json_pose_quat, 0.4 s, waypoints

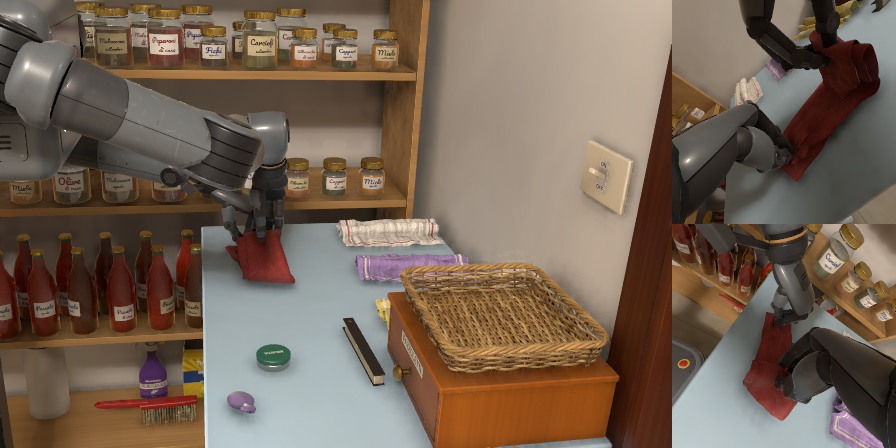R 433 182 91, -4 -34 -94, 13 93 -34, 2, tips 18 41 121, 25 60 125, 6 60 124, -13 54 121. L 400 314 20, 4 -1 -100, -100 8 -4, 0, tips 16 -44 123, 24 -50 125, 6 -47 125, -13 -47 121. Base. Camera 342 -1144 630, 17 92 -36, 99 -16 4
{"right": {"position": [0.433, 0.182, 0.091], "rotation": [0.007, -0.065, -0.983, 0.172], "gripper": 0.002, "thumb": [0.018, 0.041, 0.121], "index": [0.025, 0.060, 0.125], "middle": [0.006, 0.060, 0.124], "ring": [-0.013, 0.054, 0.121]}, "left": {"position": [0.400, 0.314, 0.020], "rotation": [0.008, -0.678, 0.734, -0.017], "gripper": 0.000, "thumb": [0.016, -0.044, 0.123], "index": [0.024, -0.050, 0.125], "middle": [0.006, -0.047, 0.125], "ring": [-0.013, -0.047, 0.121]}, "base": [0.000, 0.000, 0.000]}

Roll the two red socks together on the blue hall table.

{"right": {"position": [0.435, 0.194, 0.086], "rotation": [0.005, -0.056, -0.980, 0.188], "gripper": 0.000, "thumb": [0.021, 0.066, 0.109], "index": [0.023, 0.042, 0.117], "middle": [0.006, 0.051, 0.120]}, "left": {"position": [0.399, 0.315, 0.017], "rotation": [0.007, -0.679, 0.734, -0.016], "thumb": [0.021, -0.074, 0.108], "index": [0.022, -0.031, 0.116], "middle": [0.006, -0.037, 0.119], "ring": [-0.013, -0.048, 0.121]}}
